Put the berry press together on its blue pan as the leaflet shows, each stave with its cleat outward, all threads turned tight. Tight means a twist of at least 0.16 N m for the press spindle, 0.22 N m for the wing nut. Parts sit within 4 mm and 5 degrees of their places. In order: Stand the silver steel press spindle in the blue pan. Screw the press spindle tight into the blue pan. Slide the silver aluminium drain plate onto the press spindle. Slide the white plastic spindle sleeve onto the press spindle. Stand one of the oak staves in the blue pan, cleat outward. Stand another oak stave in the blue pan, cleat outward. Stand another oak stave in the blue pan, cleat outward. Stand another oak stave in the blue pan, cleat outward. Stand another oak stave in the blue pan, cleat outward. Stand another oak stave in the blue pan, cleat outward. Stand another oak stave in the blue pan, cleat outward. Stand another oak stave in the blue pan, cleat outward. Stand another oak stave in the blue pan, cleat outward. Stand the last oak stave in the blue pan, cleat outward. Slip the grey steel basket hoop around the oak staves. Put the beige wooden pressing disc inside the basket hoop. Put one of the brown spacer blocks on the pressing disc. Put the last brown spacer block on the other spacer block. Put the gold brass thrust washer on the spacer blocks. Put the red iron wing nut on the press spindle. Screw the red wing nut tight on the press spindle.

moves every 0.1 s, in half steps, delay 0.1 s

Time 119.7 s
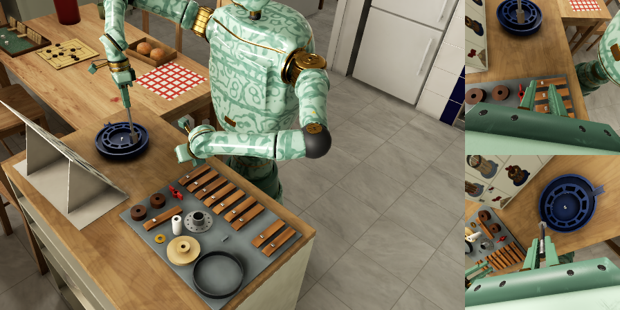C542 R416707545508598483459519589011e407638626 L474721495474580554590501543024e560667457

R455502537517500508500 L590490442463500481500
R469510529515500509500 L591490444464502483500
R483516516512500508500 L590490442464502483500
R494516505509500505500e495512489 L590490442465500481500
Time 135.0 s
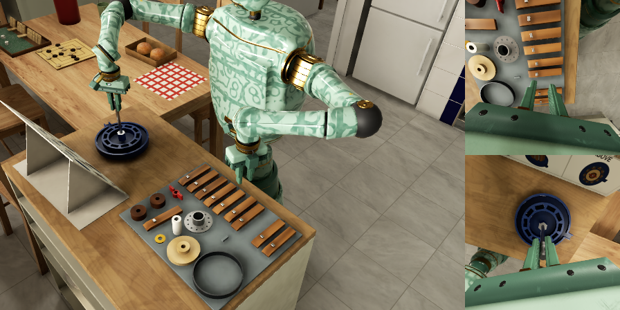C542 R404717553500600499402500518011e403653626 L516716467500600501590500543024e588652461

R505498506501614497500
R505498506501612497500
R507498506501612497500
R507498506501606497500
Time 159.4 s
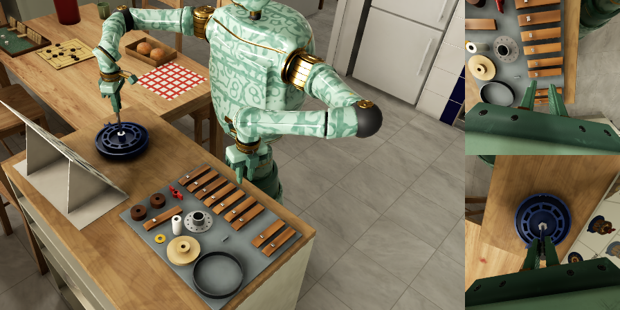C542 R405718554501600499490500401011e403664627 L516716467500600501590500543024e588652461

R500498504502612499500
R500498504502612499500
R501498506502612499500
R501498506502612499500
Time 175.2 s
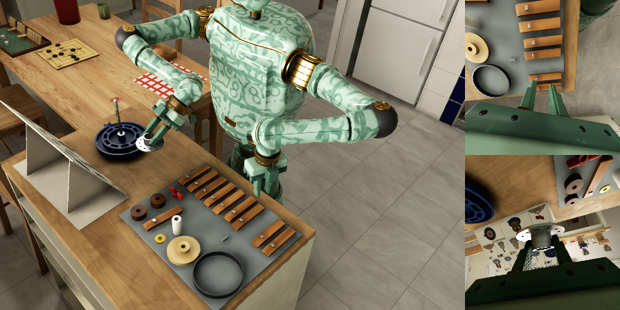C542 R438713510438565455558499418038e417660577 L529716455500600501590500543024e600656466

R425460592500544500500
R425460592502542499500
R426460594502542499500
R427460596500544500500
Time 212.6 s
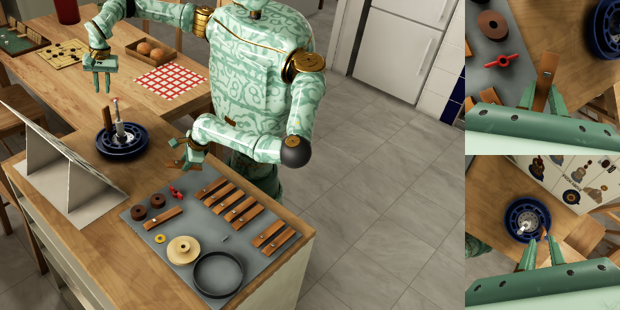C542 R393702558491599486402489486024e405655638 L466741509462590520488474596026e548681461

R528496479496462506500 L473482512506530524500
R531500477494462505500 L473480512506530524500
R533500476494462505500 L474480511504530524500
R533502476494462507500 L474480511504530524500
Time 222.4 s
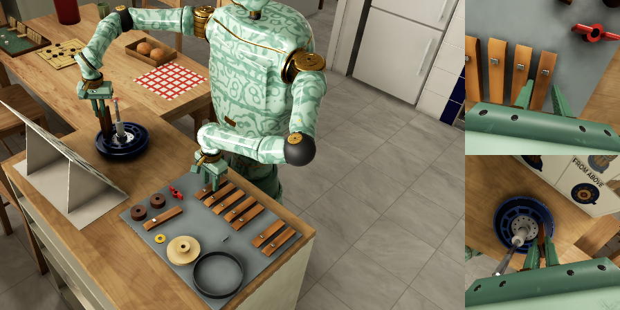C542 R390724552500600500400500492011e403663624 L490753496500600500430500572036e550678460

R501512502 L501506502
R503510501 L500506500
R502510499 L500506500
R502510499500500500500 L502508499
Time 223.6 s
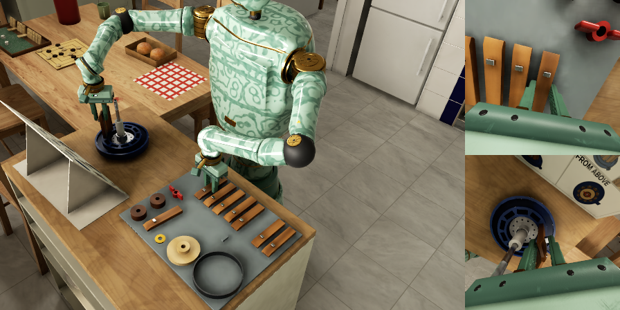C542 R389728552500600500400500492024e403665623 L491756496500600500430500572026e550680460

L500498500
R501490502 L500484500501502502500
R500476500 L497466499
R502462499 L491462500499510507500
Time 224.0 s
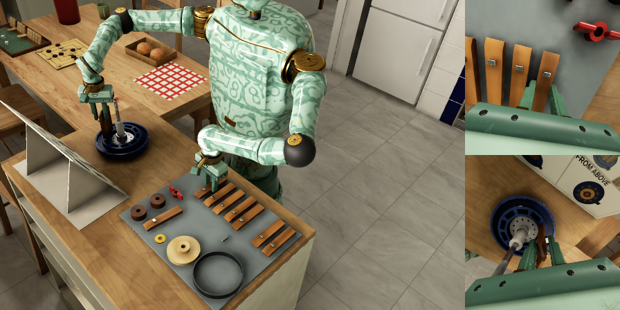C542 R389727552500600500400500492024e403665624 L490754496500600500431499572026e550679460

R503452501499502498500 L484470498499520513500e506476495
R504444500498506495500 L478476499499528518500e513482494
R507436497497512488500 L475478498498532521500
R520444487495516483500 L475476498498532521500
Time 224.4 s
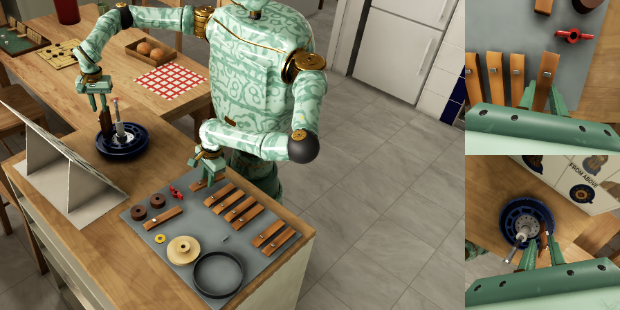C542 R390717552502600499400502495024e403661624 L487747495490600501443494582026e552675459

R536460473495516478500 L475476498499532522500
R550476460495516478500 L475478498499530522500
R559488452495518478503e502488475 L475478498498530521500
R564496447493518479500 L475478498498532521500
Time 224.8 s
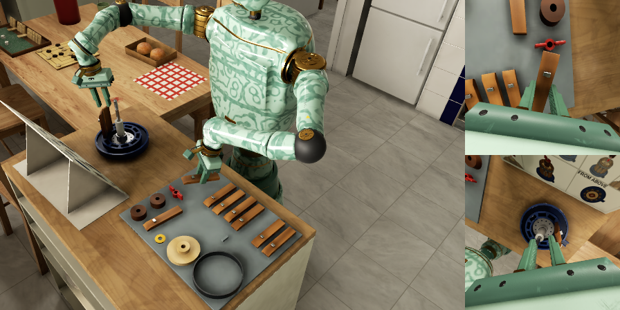C542 R398709546516599494402517507024e403657621 L481743495475597503464488592026e556673458

R568502446493518479500 L475476498498532521500
R570504445493518479500 L476478500499530522500
R569504443493518479500 L476476500499530522500
R569502443492518477500 L476476500498532521500
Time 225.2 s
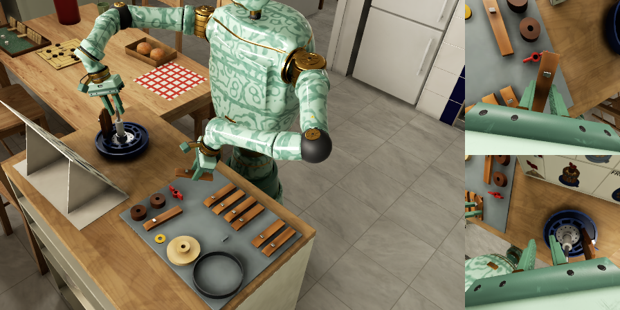C542 R412710535529595487407531518027e403657615 L476738494462592509488485598026e559673458

R569502443492518477500 L476476500498532521500
R567502444493518479500 L476476500499532522500
R565504445493518479503 L478476499499530522500
R567502444493518479500 L477476502498530521500
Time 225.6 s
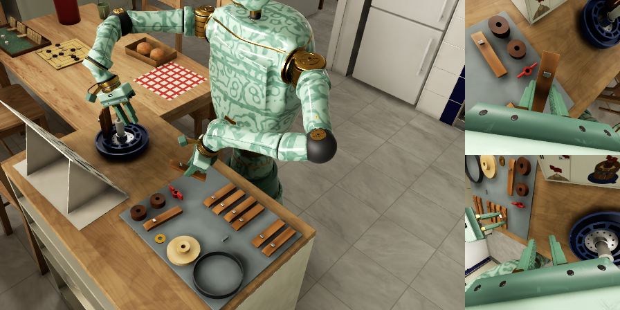C542 R426710523542588479416546528027e404660608 L471734494452586518513487598026e563673458

R567502444493518479500 L477476502498530521500
R567502444493518479500 L477476502498532521500
R565502445493518479500 L478476501499532522500e502494499
R562500446493516479500 L478476501499530522500e500498500
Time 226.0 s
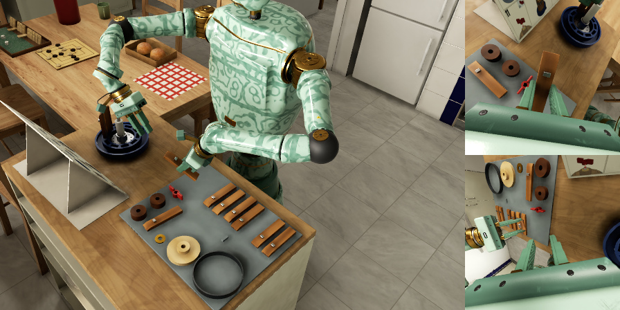C542 R440711511551580469428560536030e406664602 L466729494445579529537492593026e564673458

R555502451492516482500 L480476500498530521500
R544500461493514485500 L486482502498526516500
R532500473495510489500e505508487 L488486503499518512500
R518500486 L495492502499510507500
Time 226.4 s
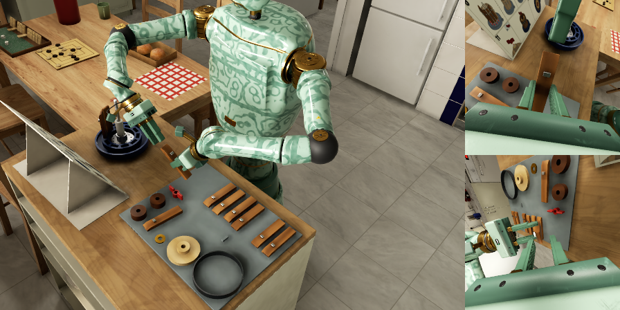C542 R451711502557572461440569541030e408668596 L462725494442572539555498584026e564673458

hold
hold
hold
hold
R511508495500500500494 L500498500
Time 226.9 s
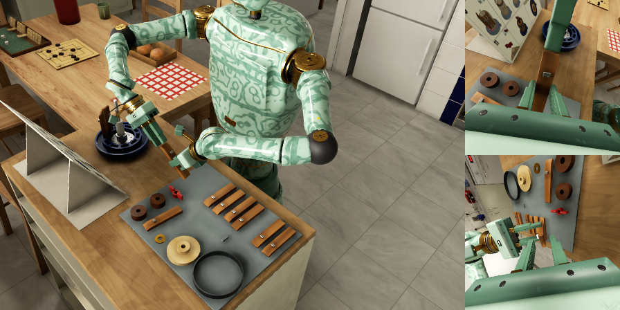C542 R452711501558571460442570541030e408668595 L461724495442570541557500582026e563674458

R522518490501498497500
R527524486
R520524487
R514514492
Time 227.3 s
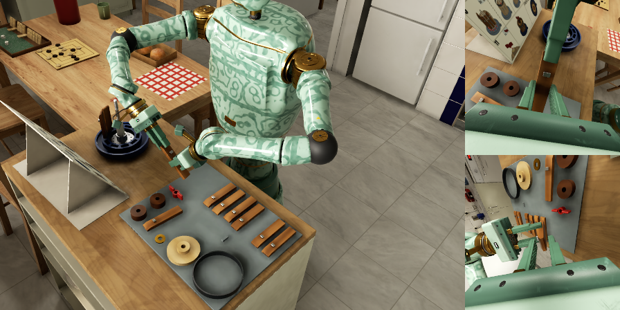C542 R456714499559570460442571541024e409670592 L461724494442571541557500582026e563674458

hold
hold
R501500502500500500476
hold
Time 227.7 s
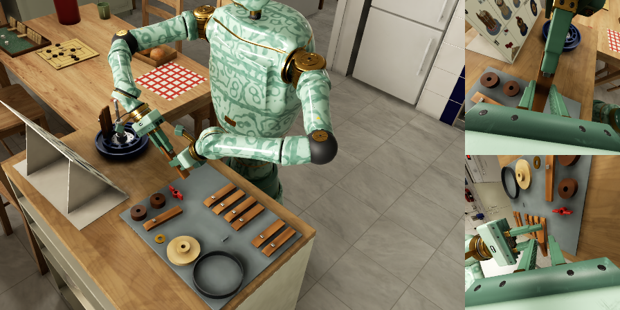C542 R458716498559570460442571541024e410672591 L461724495442571541557500582026e563674458

hold
hold
L501498502500500500513
hold
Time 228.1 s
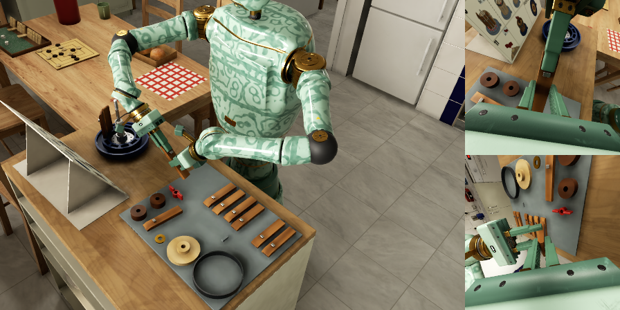C542 R458716498559570460442571540011e410672591 L461724495442571541557500582027e563674458

hold
L500500500
R499500503 L502498499
R487508510501504502500 L511490495
R473516518504508500500 L517480488500498500500
R462512523509518500500 L516484482500492496500
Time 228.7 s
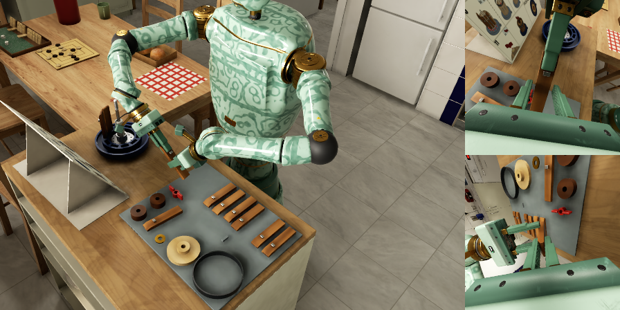C542 R457717499558571460442571541011e410672592 L462723494442570541557500582039e564673458

R457504526515530500500 L509496476500486489500
R451498528518536501500 L499508474500480485500
R451496528518536501500 L493516475501476482500
R451496528519534503500 L490520478501474482500
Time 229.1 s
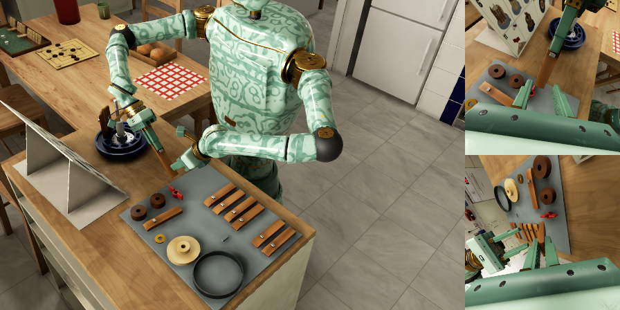C542 R448719504550575457452566558011e407668598 L464722489443574536549496587039e566671457

R451498528521536502500e493458523 L492522477501474482500
R453498527520536500500e495460522 L491520475501474482500
R452498530518536501500e495466524 L491522475501474482500
R452496530518534501500e497466523 L490520478499474483500
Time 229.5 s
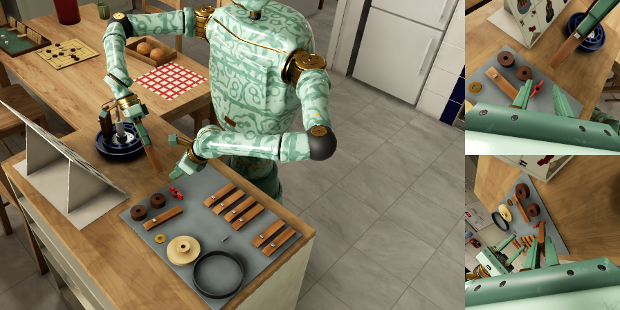C542 R439719508540581456466557575011e405661604 L462726485447580527534491594039e561670457

R452498530518534501500 L493520479499474483500
R454498529519536503500 L494520476500474480500
R453498532521536502500 L492522477500474480500
R453496532520536500500 L491520475499474483500
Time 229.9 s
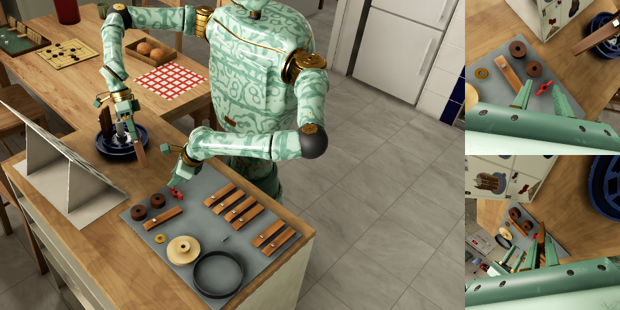C542 R428719515527587459489545589011e404654608 L460731479454587517512487598039e555669458

R453496532518536501500 L492520477499474483503
R454496529519536503500 L492520477501474482500
R455496531519534503500 L493520479501474482500
R455498531518534501500 L495520478501474482500
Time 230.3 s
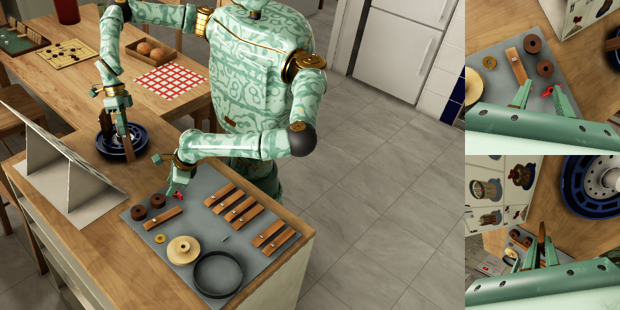C542 R417718522516593466513533594011e405649611 L458736474464593510491486599042e548668459

R453498532518536501500 L495520478498474481500
R453496532518536501500 L493518479498476481500
R456496533521536502500 L493520479501476482500
R456496533521534502500 L495520478501474482500
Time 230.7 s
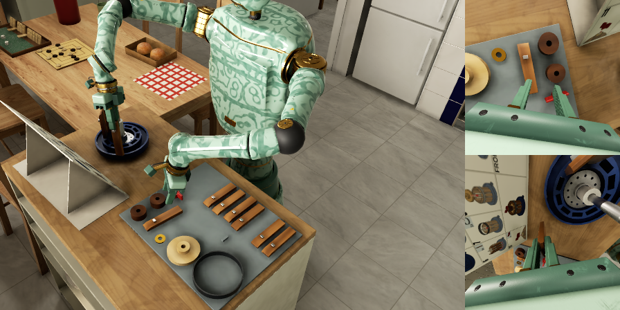C542 R409718527509596474534522592011e406644612 L457740470474596504474488596042e540668461

R456496533518534501500 L495520478501474482500
R456496533518536501500 L493518479499474483500
R456496535518536501500 L494520481499474483500
R458496534519534503500 L496518480499476483500
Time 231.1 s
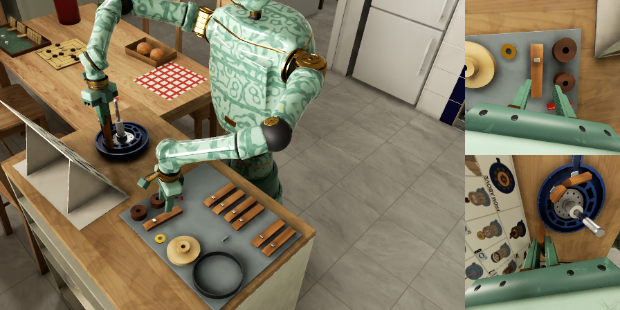C542 R398717535503599487559509580011e407641611 L456744465487599501453493588042e532669465

R463498534518532501500e501500493 L496516482500478485500
R485508531513522501500e499504503 L496510486500482489500
R506518528507512501500 L497508493500488491500
R513514518 L498502496
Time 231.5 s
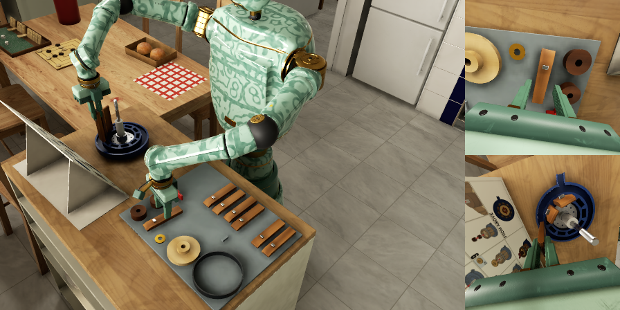C542 R391718541500600499575501566011e407640610 L454748461498600500439498579042e524671469

hold
hold
hold
R503502501 L500502500
